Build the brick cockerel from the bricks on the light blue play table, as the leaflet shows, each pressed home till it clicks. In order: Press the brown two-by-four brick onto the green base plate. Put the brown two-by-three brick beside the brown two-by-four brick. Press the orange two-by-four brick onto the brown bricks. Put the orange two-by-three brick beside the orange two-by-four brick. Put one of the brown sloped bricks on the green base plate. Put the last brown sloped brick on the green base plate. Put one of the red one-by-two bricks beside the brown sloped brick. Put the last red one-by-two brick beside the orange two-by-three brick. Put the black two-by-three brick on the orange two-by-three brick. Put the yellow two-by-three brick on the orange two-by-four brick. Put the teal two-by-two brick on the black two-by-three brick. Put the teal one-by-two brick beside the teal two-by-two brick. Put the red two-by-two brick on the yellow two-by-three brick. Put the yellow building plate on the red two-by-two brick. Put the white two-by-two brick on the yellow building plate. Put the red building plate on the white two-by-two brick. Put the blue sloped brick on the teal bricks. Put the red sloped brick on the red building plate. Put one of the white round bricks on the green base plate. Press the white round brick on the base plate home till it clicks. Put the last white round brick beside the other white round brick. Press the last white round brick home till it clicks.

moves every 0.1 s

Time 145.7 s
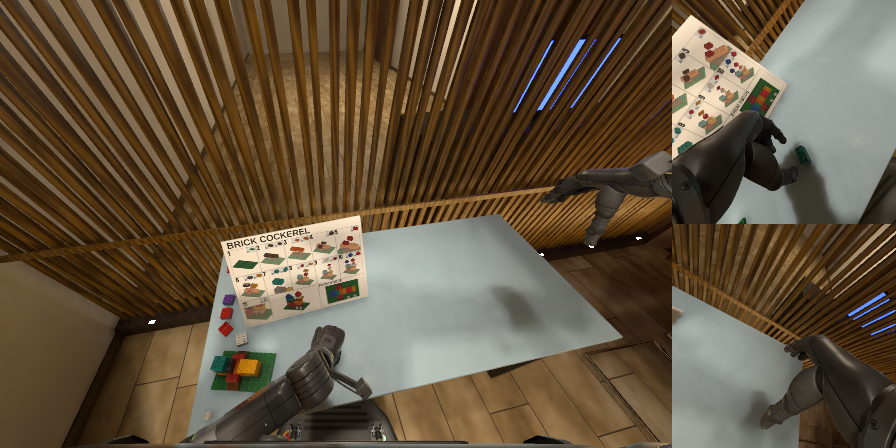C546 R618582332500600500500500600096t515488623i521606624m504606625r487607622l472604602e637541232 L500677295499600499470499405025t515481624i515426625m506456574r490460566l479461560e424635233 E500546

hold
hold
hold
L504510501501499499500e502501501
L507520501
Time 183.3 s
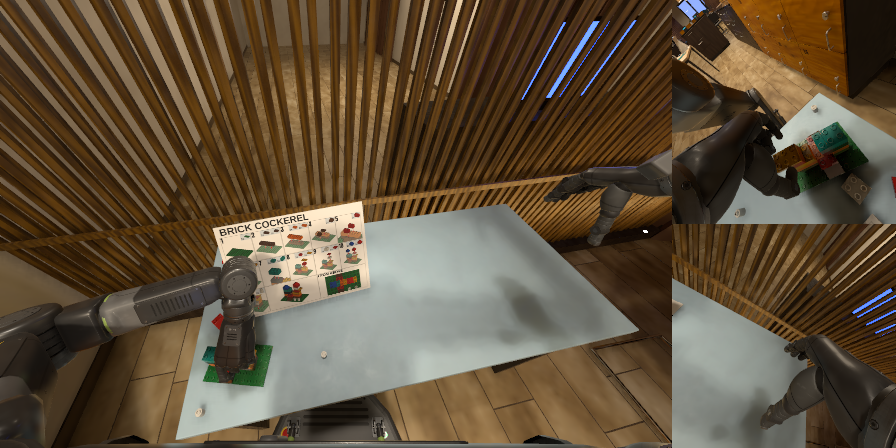C547 R619582330500600500500500600096t515488623i521606624m504606625r487607622l472604602e637539230 L443653286491599506506495600037t518487616i514414621m506456574r490459566l478460559e385595275 E500546

Lt498523507i501481503
Lt500515501i501491499
Lt500506500
Lt499503499
hold
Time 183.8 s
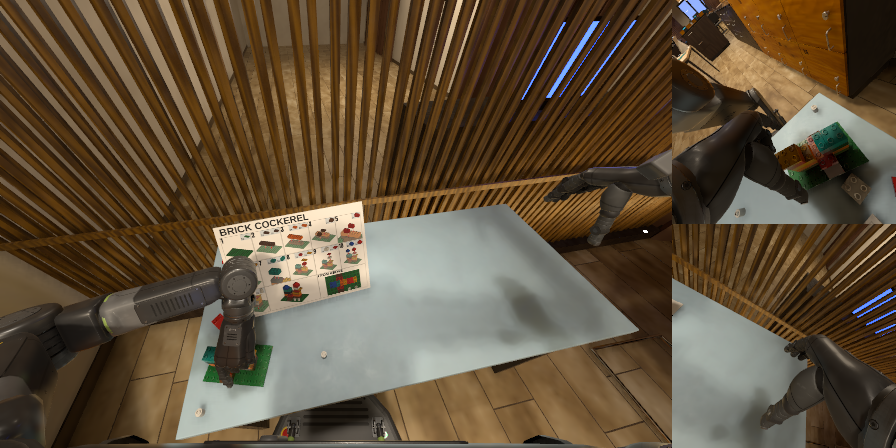C547 R619582330500600500500500600096t515488623i521606624m504606625r487607622l472604602e637539230 L443653286491599506506495600071t516512623i515395623m506456574r490459566l478460559e385595275 E500546

Lt499497501i500504501
L499495502500497500500t500491502i500513502
L498488504500493499500t500487501i500518501
L495485506500487499500t500489500i500515501
L493486508499480499500t500490499i500512500
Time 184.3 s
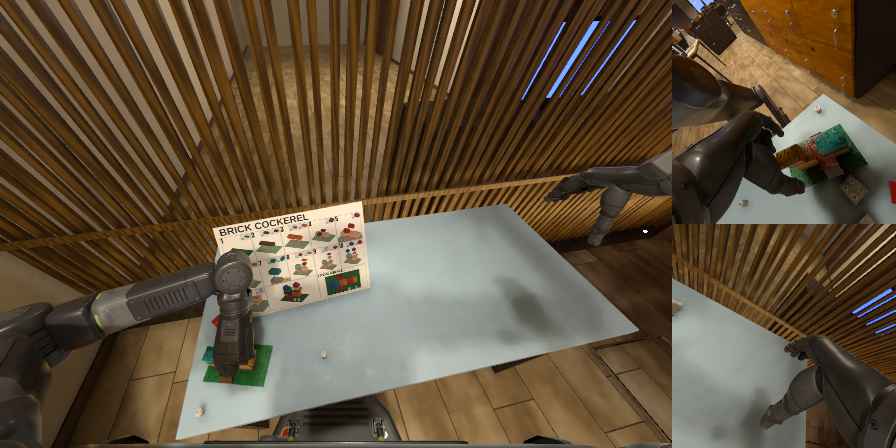C547 R619582330500600500500500600096t515488623i521606624m504606625r487607622l472604602e637539230 L443650287492600505496495600050t515499625i515413625m506456574r490459566l478460559e383593274 E500546

L491491511499473499500t500489500i500513500
L489495514500467498500t500487500i500506500
L488498515500463498500t500488500i500505500
L488500516500461498500t500495500i501506500
L487504516500460498500t500502500i500501500
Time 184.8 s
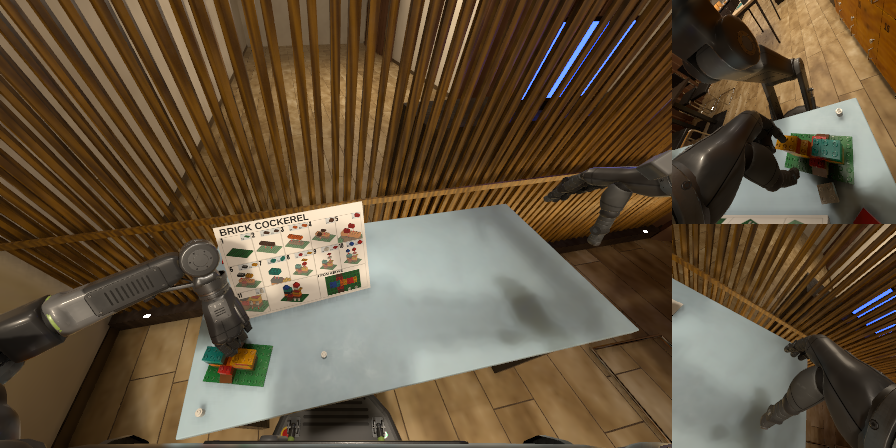C547 R619581330500600500500500600096t515488623i521606624m504606625r487607622l472604602e637539230 L438647293493600499442496582027t515483624i515425625m506456574r490459566l478460559e376587265 E500546

L487506517501459497500t500498500i499500500e483481475
L488508516502460497500t500490498i500510498m500500499r500500499
L487510516502459498500t500499500i500501500m500500499r500501500
L488512515502460498500t500501500i500498500m500500501
L488515515502460498500t500503501m500500501
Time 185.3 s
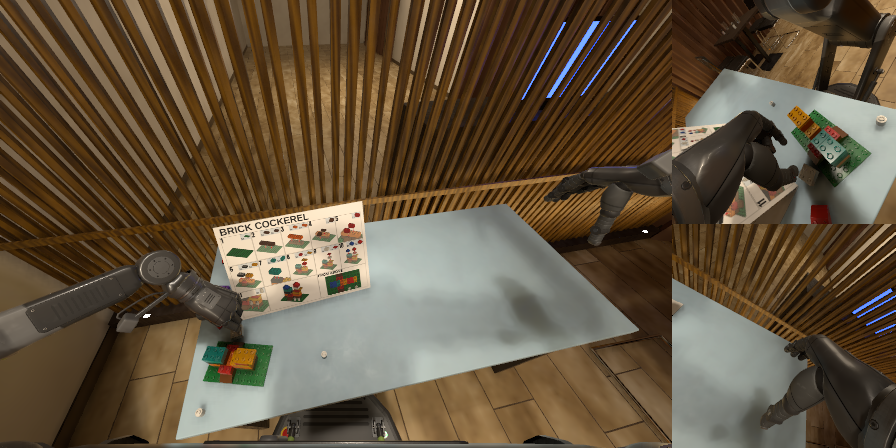C547 R619581330500600500500500600096t515488623i521606624m504606625r487607622l472604602e637539230 L432652301497600498403498523024t515481624i515428625m506457574r490460566l478460559e369578253 E500546

L489517515502463499500
L490520513502467499500i500499500
L493522510502475499500
L495523507501483500500
L497516504501491500500
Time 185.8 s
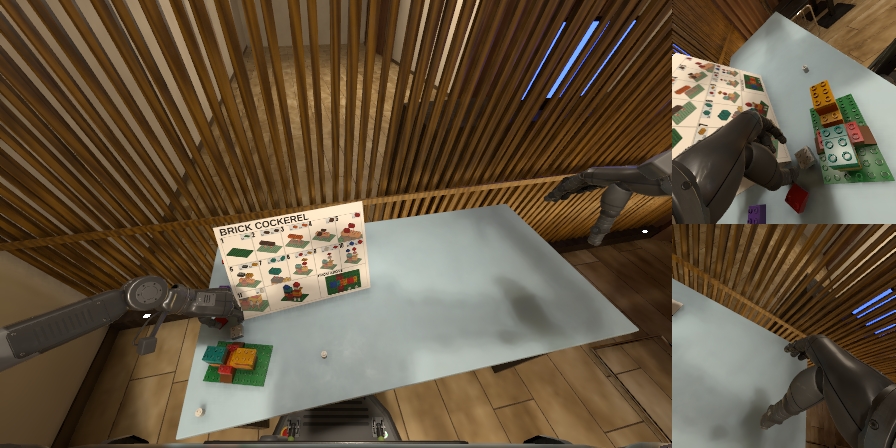C547 R619581330500600500500500600096t515488623i521606624m504606625r487607622l472604602e637539230 L428662307499600499404499473026t515482625i515426625m506457574r490460566l478460559e367577247 E500546

L499507502501496500500
L500502500
hold
hold
hold
hold
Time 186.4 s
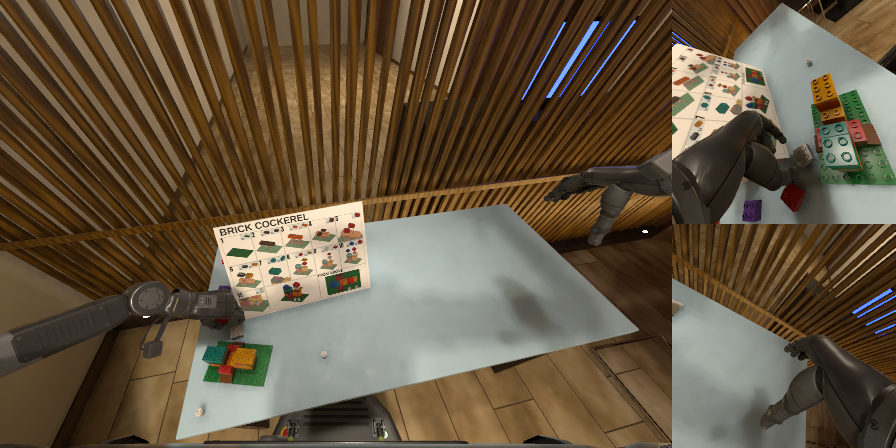C547 R619581330500600500500500600096t515488623i521606624m504606625r487607622l472604602e637539230 L428664307499600500405500469026t515482625i515425625m506457574r490460566l478460559e368577247 E500546

L503509497499499500500
L505518494499498499500
L504524494
L501523498t500496500i500502500
L501516500t500494500i500504500
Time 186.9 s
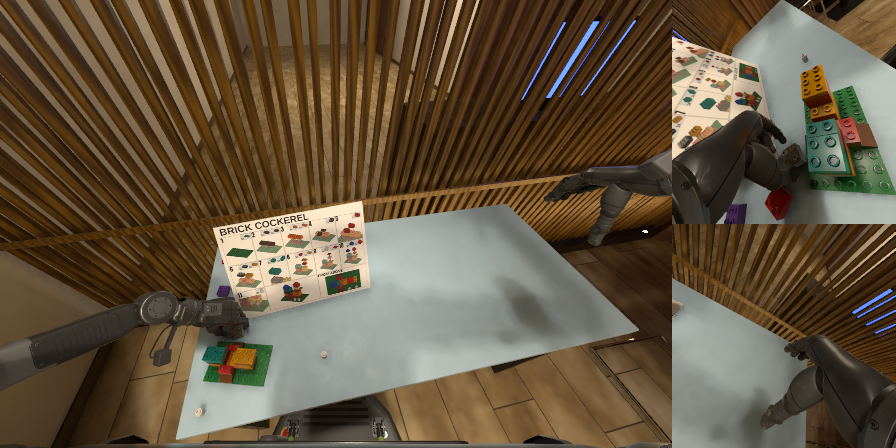C547 R619581330500600500500500600096t515488623i521606624m504606625r487607622l472604602e637539230 L429672305500600499405500467024t515481625i515426625m506457574r490460566l478460559e369582248 E500546

L500508501i500504500
Lt500495500i500504500
Lt500496500i500504500
Li500504500
Lt500493498i500506499
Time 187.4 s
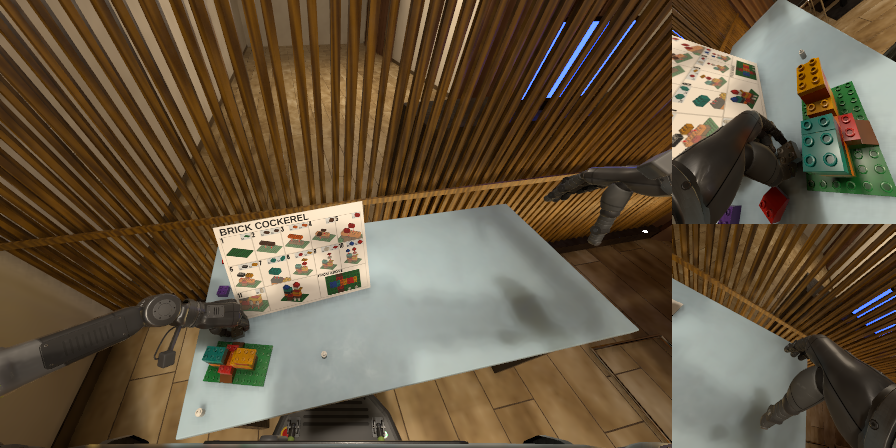C547 R619581330500600500500500600096t515488623i521606624m504606625r487607622l472604602e637539230 L429674305500600500405500467016t515474625i515430625m506457574r490460566l478460559e370583248 E500546

Lt502479493i503520494m500500497r500499498l501500498
L499495500t503468488i505530488r500500497
L499485500t502472489i504529489m500500497r500500497l501500497
L501472499t503471489i501530488m500500497r500500497
L503460497501502499500t507467486i502535485m500500497r500500497l500500498
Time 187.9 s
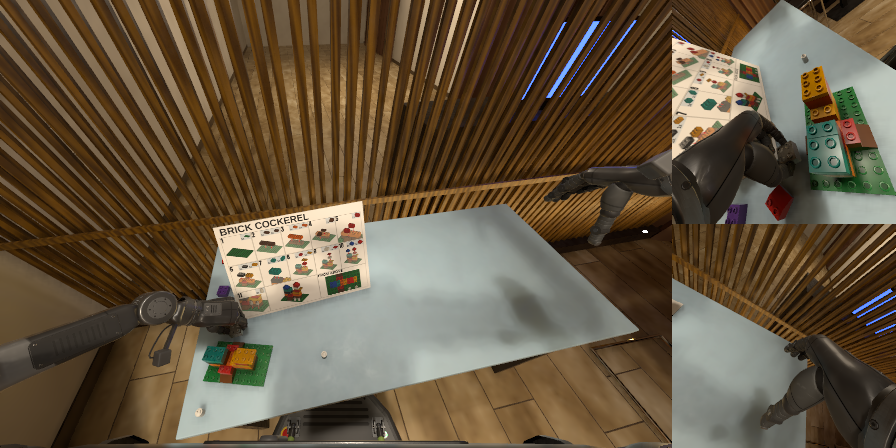C547 R619581330500600500500500600096t515488623i521606624m504606625r487607622l472604602e637539230 L429669305500600500405500467013t514472624i515432625m506457570r490460562l479460556e368580247 E500546

L506453491503506498500t506469488i506531488m500500497r500500497l500500498
L510450483505510497500t504473490i505526490m500500497r500500497l500500498
L515453474507514495500t502477493i504522493m500500497r500500497l500499498
L519462466508518494500t501481494i503518494m500500497r500499497l500499498
L520475464509519493500t501483495i501517495m500500497l500499498
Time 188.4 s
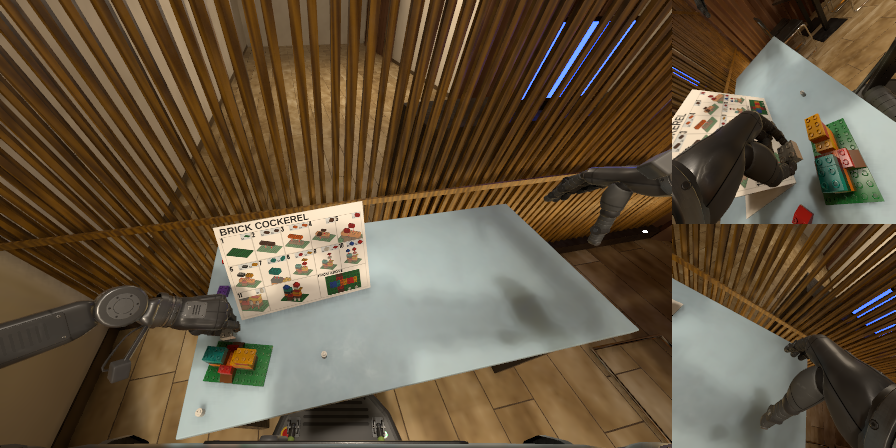C547 R619581330500600500500500600096t515488623i521606624m504606625r487607622l472604602e637539230 L436646295507599509401508487013t516472624i516432625m506456565r491460558l479459553e364562240 E500546

L518489466508518492500t501484496i502515496m500499498l500499498
L513502475505514493500t501483495i502517495r499499499
L508512486503509496500t501481494i502518495m500499499
L504514494501505498500t502480494i503519495r499498499
Li503520494
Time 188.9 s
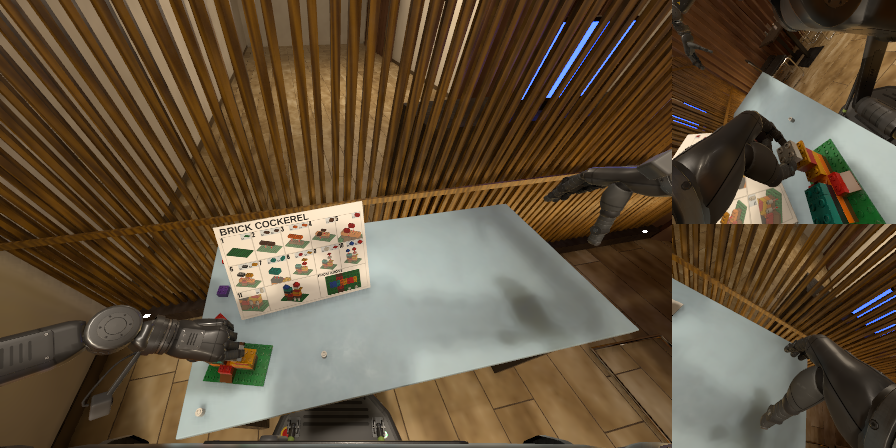C547 R619581330500600500500500600096t515488623i521606624m504606625r487607622l472604602e637539230 L442646285518597516402517508014t516473624i515432625m506455563r490459556l478458551e364560239 E500546

Lt501480494
hold
Lt501481494i503519494
hold
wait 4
L500500502
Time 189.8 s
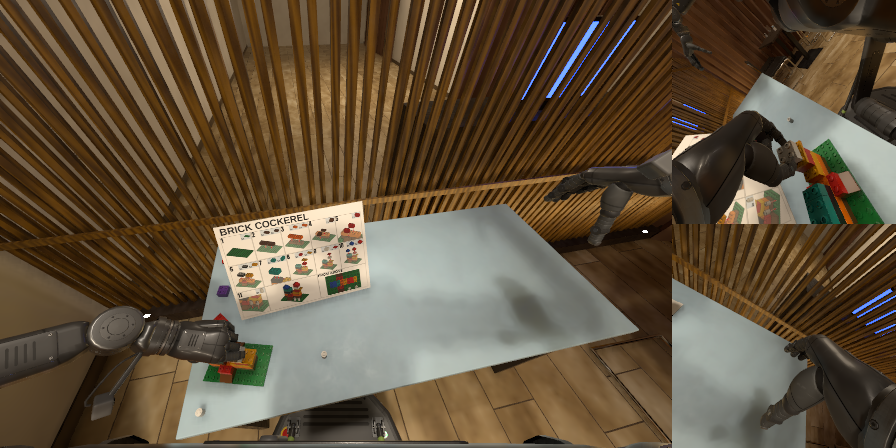C547 R619581330500600500500500600096t515488623i521606624m504606625r487607622l472604602e637539230 L442647284519597515402517509014t515473624i515432625m506455563r490457556l478458551e364561239 E500546

hold
hold
hold
L499505501501501499500
L498510500502502499500
L498510500
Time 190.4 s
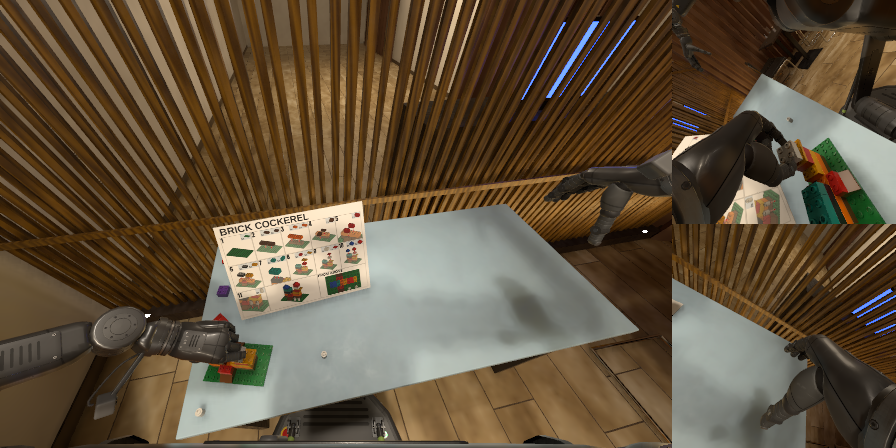C547 R619581330500600500500500600096t515488623i521606624m504606625r487607622l472604602e637539230 L442649285519597516402518511014t515473624i515432625m506455563r490457556l478458551e364562239 E500546

L499506500
L501503501
hold
L502500502
L503500502t501480494i504520494
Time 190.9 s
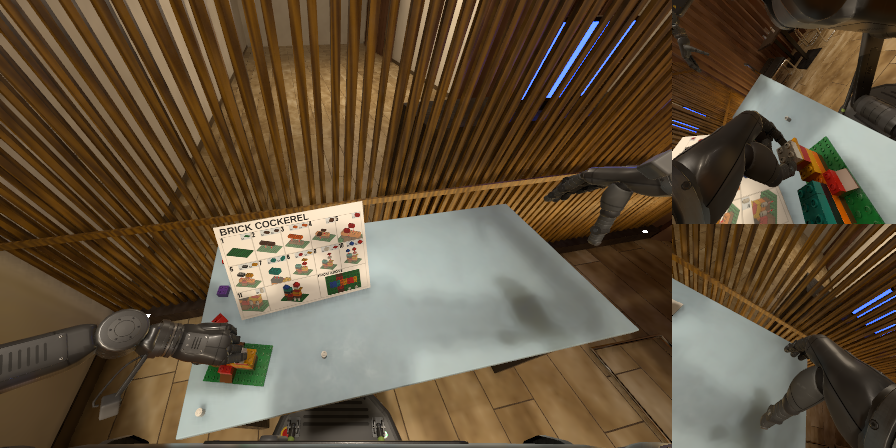C547 R619581330500600500500500600096t515488623i521606624m504606625r487607622l472604602e637539230 L442651285520597516402518511014t515473624i515432625m506455563r490457556l478458551e364564240 E500546

L504500504499498500500
L503500505497496501500
L502500505494494504500
L502500505493495507500t502478493i502522493
L503500504493501508500t502477493
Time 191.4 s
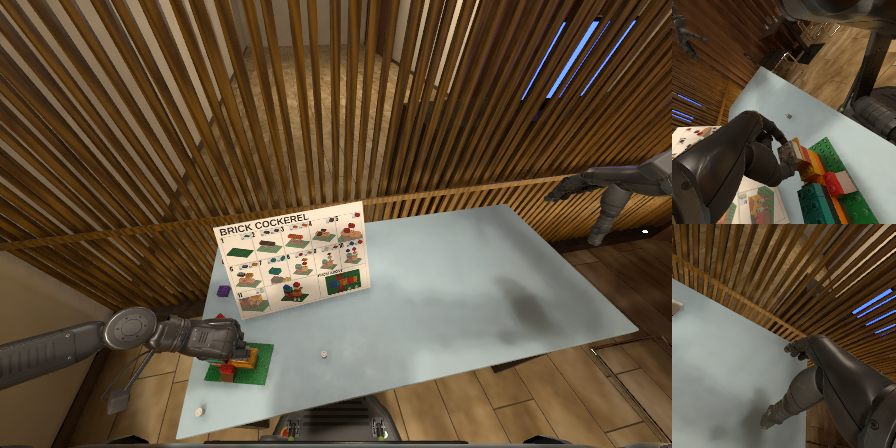C547 R619581330500600500500500600096t515488623i521606624m504606625r487607622l472604602e637539230 L444651286515598512401515504014t515473624i517432625m506455563r490457556l478458551e365566241 E500546

L503500504495509508500
L502500503496512507500t502478493e505516515
L502500502496511506500
L501501502496504504500t501479493i503521493
L501501501497496503500
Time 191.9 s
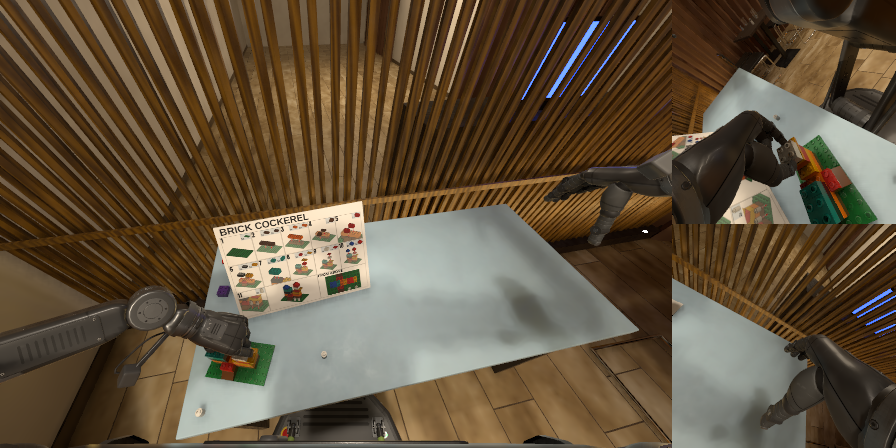C547 R619581330500600500500500600096t515488623i521606624m504606625r487607622l472604602e637539230 L445651287503600502401503517014t516472624i515432625m506455563r490457556l478458551e367573247 E500546

L500502501498493502500t501480494i503520494
L499504501499495501500t501476492i503524492
L499505501t503465485i505534485
L499506501500499500500t504464484i506536484
L499508501t505463483i506537483
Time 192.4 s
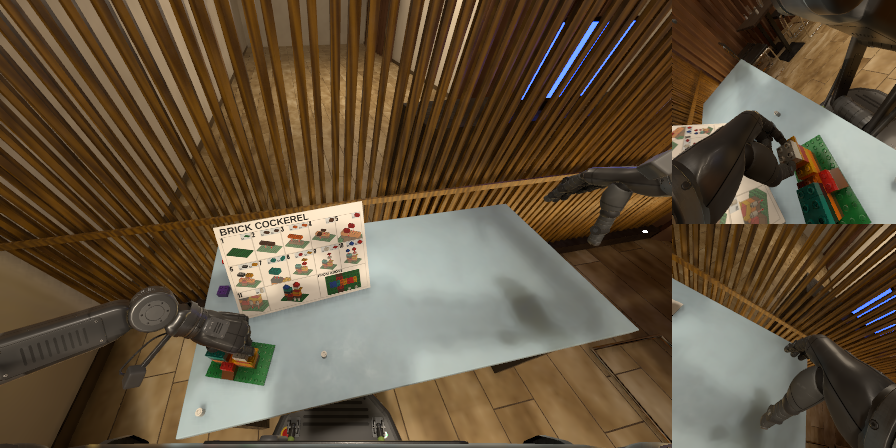C547 R619581330500600500500500600096t515488623i521606624m504606625r487607622l472604602e637539230 L444652287501600501401501510013t515472624i515432625m506455563r490457556l478458551e366574247 E500546

L499508501t505463484
L499508501
R499500502 Lt504465485i505534485
L499505500t503469488i504530488
L499503500t503472490i504527490
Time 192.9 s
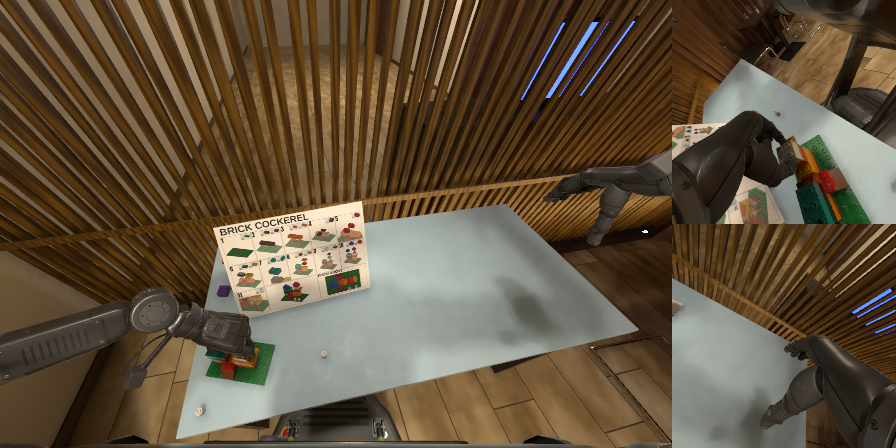C547 R619582330500600500500500600096t515488623i521606624m504606625r487607622l472604602e637539231 L444653287501600501400501510013t514472624i515432625m506455563r490457556l478458551e366574247 E500546

L499502501t503475491i504524492
Lt503477493i503522493
L499503500t502478493
Li503521493
Lt503478493i504520494
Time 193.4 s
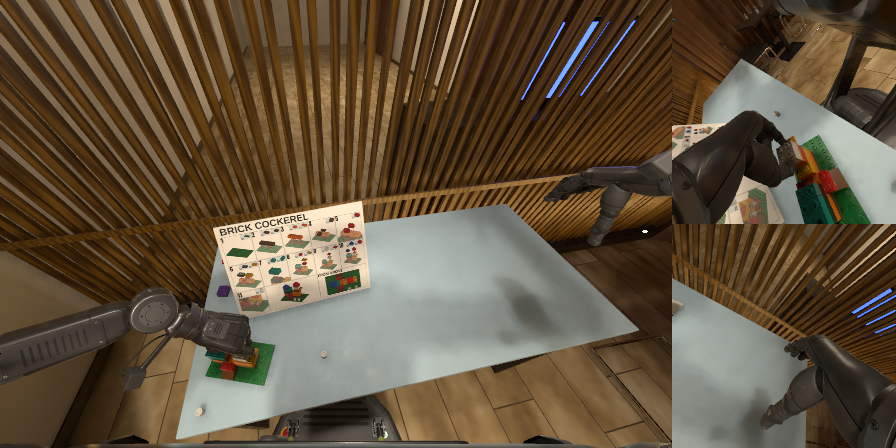C547 R619581330500600500500500600096t515488623i521606624m504606625r487607622l472604602e637539230 L444652287501600501400501510014t515472624i516432625m506455563r490457556l478458551e366574247 E500546

Lt502489498i502510498
L499501501t500501500i499500500
Li499499500
L499500501t499501500i499499500
L500499501t500502500i500499500
Lt500503500i500498500
L500495500t500507500i500494500m500501504r500500503l500501503
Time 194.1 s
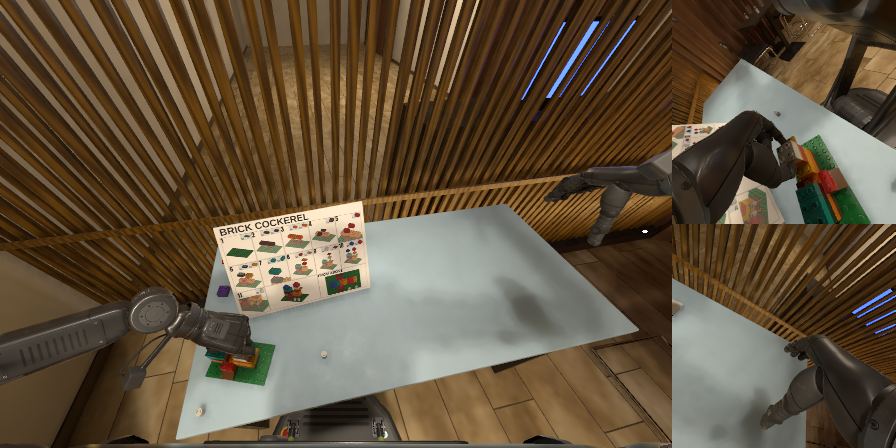C547 R619581330500600500500500600096t515488623i521606624m504606625r487607622l472604602e637539230 L445652287501600501400501510018t514475624i514429625m506455563r490457556l478458551e367574247 E500546

L500488500i500496500m500501506r500501504
L497484501500499500500t501503500i501499500m500500507r500502507l501502506
L493483502500497500500m500500506
L485487502500494500500i500501500m500500505r500499503l500500503
L475492504500489500500r500500502l500500502
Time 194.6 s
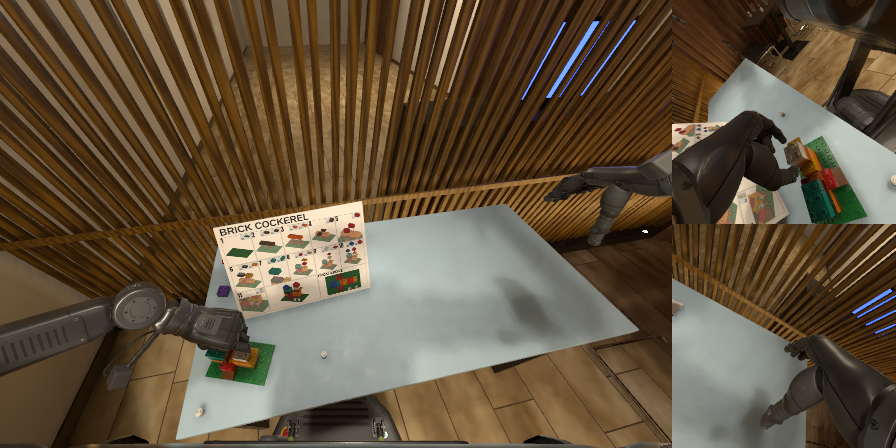C547 R619581330500600500500500600096t515488623i521606624m504606625r487607622l472604602e637539230 L442646287501600501400501506025t515481624i515426625m506456572r490459563l478461557e365568244 E500546

L462496507499482500500m500500502r500500502
L452497512499476500500
L445499518500470500500r500501501l501500501
L443501525500465500500r500501501
L447502532500462500500
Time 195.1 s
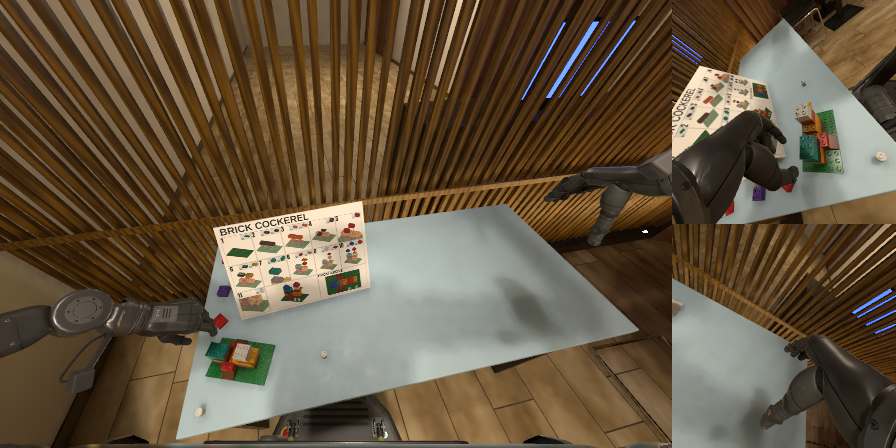C547 R619581330500600500500500600096t515488623i521606624m504606625r487607622l472604602e637539230 L422645293501600501405501468025t515481624i515426625m506456574r490460566l479461559e364550235 E500546

L456503537500462501500
L468504539499466501500
L480504539499471500500
L488503538500474500500
L493504538500475500500
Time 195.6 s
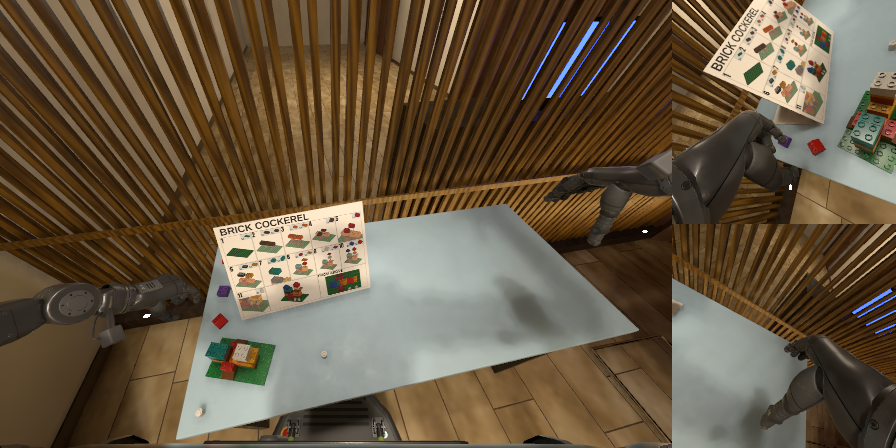C547 R619581330500600500500500600096t515488623i521606624m504606625r487607622l472604602e638539230 L403646312500600500443500418025t515481624i515426625m506456574r490460566l479461559e364552237 E500546

L497504541500475500500
L500505543500476501500
L503505546501475501500
L507506549501474501500
L510507546500477500500
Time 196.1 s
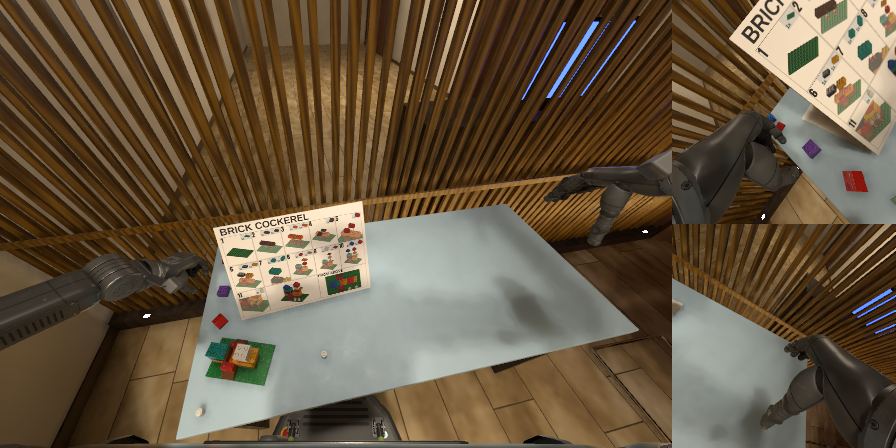C547 R619581330500600500500500600096t515488623i521606624m504606625r487607622l472604602e638539230 L403649331500600500478500403025t515481624i515426625m506456574r490460566l479461559e366572245 E500546

L510508538500482500500
L508507526500488500500
hold
L502500503
hold
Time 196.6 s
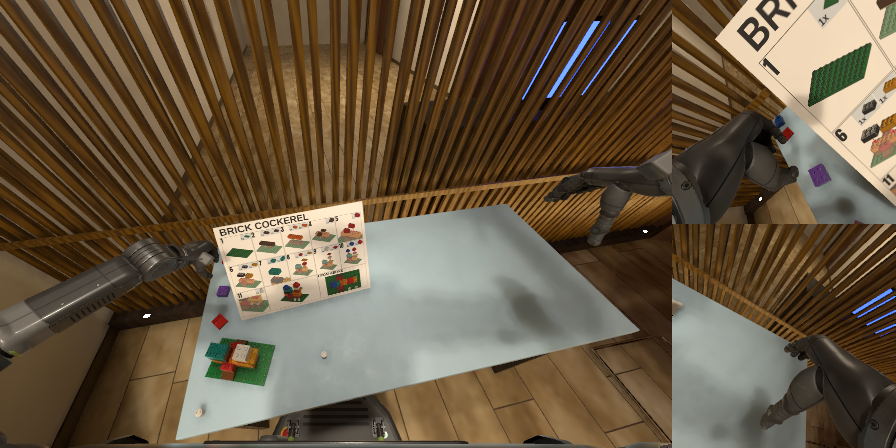C547 R619581330500600500500500600096t515488623i521606624m504606625r487607622l472604602e637539230 L406652345500600500500500400025t515481624i515426625m506456574r490460566l479461559e371584253 E500546

hold
hold
hold
L500501500
hold
hold
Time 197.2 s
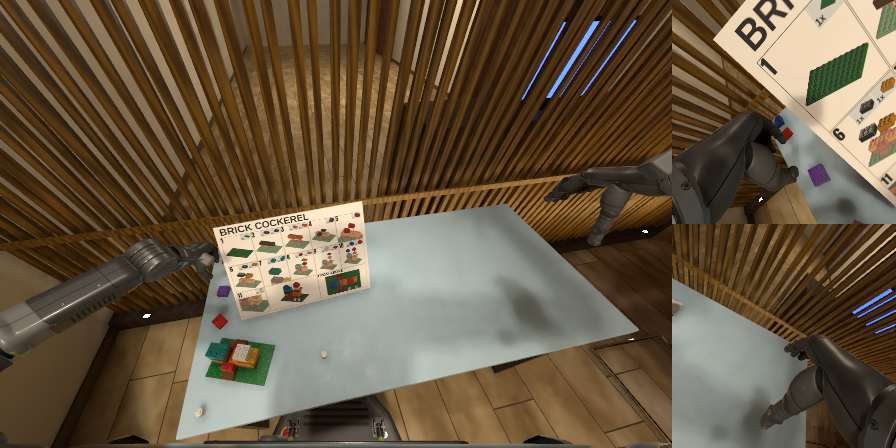C547 R619581330500600500500500600096t515488623i521606624m504606625r487607622l472604602e637539230 L407652345500600500500500400025t515481624i515426625m506456574r490460566l479461559e371584253 E500546

hold
R500500500
R500503500 L499499500e500504498
R499506501e500505500 Le499506498
R499510501e500509501 L500499500e498507499
R500513501e499512500 Le497506500
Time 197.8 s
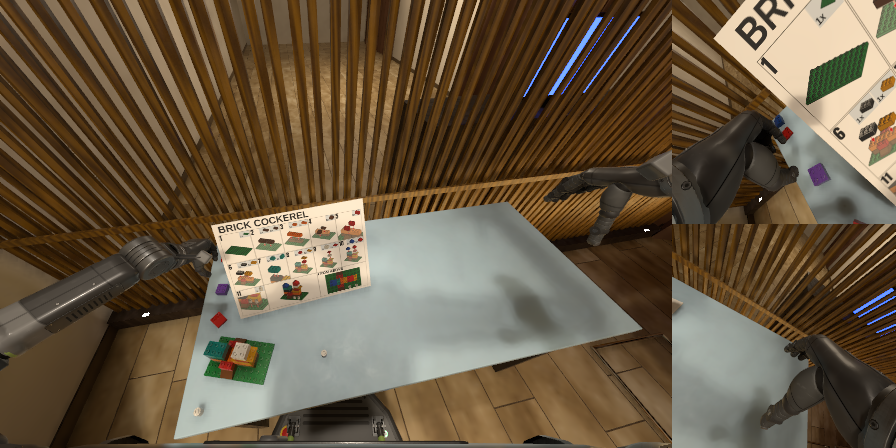C547 R619582329500600500500500600096t515488623i521606624m504606625r487607622l472604602e637537229 L407649344500600500500500400025t515481624i515426625m506456574r490460566l479461559e371583251 E500546

R500516500e499514500 Le496507500
R500519500e499515500 Le495508500
R499520500e498515500 Le495509501
R499521501e498517500 Le495510501
R500521501e498518500 Le495510501
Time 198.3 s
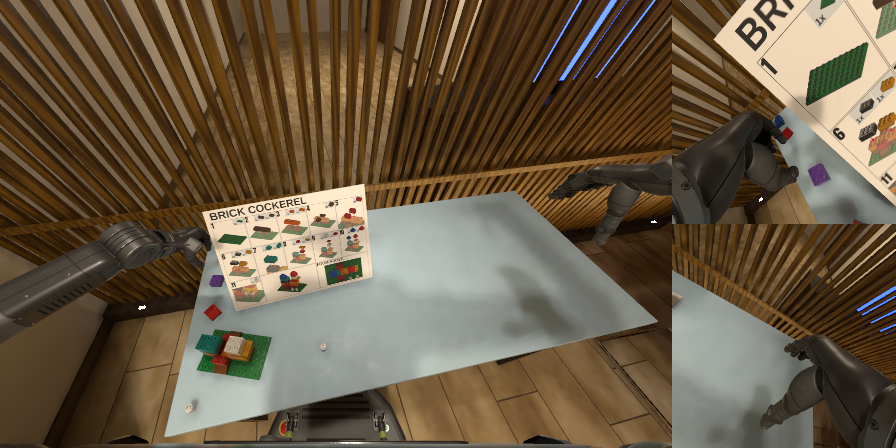C549 R619581326500600500500500600096t515488623i521606624m504606625r487607622l472604602e637534226 L407638340500600500500500400025t515481624i515426625m506456574r490460566l479461559e368577248 E500546

R500521501e498517500 Le496510501
R500519500e498515500 Le496510501
R500518500e498514500 Le496509501
R500516500e498513500 L500500500e497508501
R500512500e498511500 Le498506501
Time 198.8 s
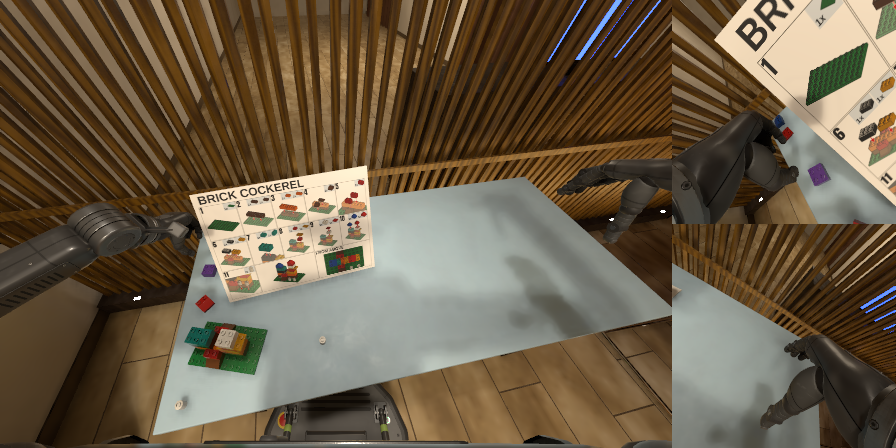C550 R619580322500600500500500600096t515488623i521606624m504606625r487607622l472604602e636532221 L407628336500600500500500400025t515481624i515426625m506456574r490460566l479461559e367571244 E500546

R500508500e499508500 Le498505501
R499505500e499505500 L499501500
Re500503500
R500500500
hold
hold
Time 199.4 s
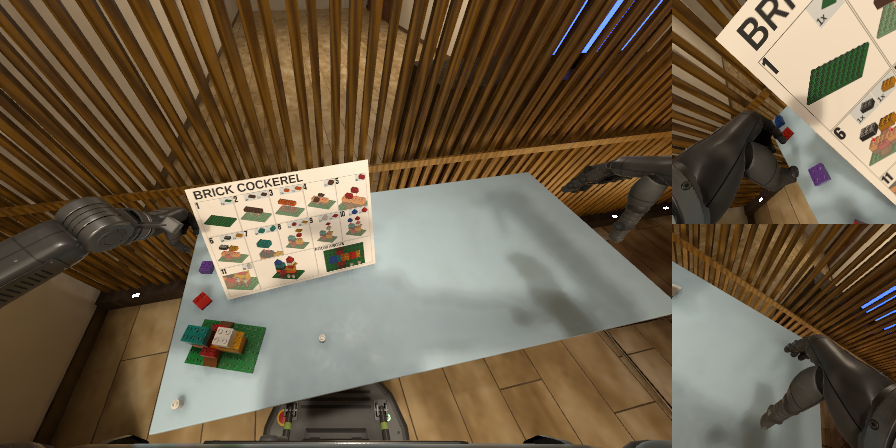C551 R619579320500600500500500600096t515488623i521606624m504606625r487607622l472604602e635531219 L406625334500600500500500400025t515481624i515426625m506456574r490460566l479461559e366569242 E500546

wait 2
Lt500501501i500498501
Lt500508502i500490502
Lt500519501i500479501
Lt500526499i500475498
Lt500522497i501481496
